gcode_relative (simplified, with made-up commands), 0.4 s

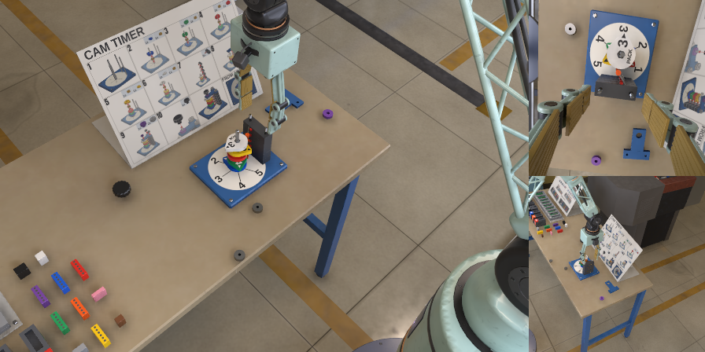R 682 -19 960, 1 0 -100, 100 0 1, 84. Camera 85 585 1860, 41 -43 -80, -68 -73 5

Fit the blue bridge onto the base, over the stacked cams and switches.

G91 G1 X26.2 Y-62.3 Z1.0 A-0.3 B0.1 C0.9 S90.2
